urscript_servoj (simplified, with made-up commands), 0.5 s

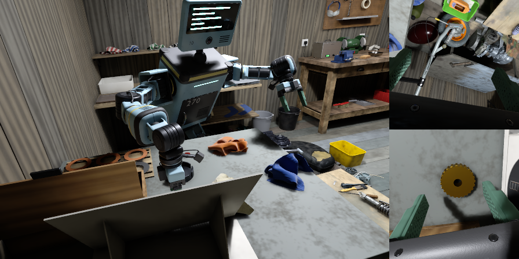R joints 127 52 -104 55 -82 85 -68, 610 -508 63, 0 0 -100, 94 -33 0, 74. L joints 113 44 -67 110 -115 90 -127, 588 195 173, 52 -8 -85, 14 99 -1, 110. Torso joints 360. Base. Camera 1129 -789 558, -74 53 -42, 61 79 -7
right: servoj([2.2170, 0.9003, -1.8073, 0.9664, -1.4262, 1.4881, -1.1832])
right: rq_move(82)
left: servoj([1.9768, 0.7622, -1.1666, 1.9145, -2.0005, 1.5749, -2.2176])
left: rq_move(0)
set_torso([0.360])
set_base([0.000, 0.000, 0.0000])

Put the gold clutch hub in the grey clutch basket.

right: servoj([2.1338, 0.8666, -1.8016, 0.9036, -1.4232, 1.4182, -1.2029])
set_base([0.000, 0.000, 0.0002])
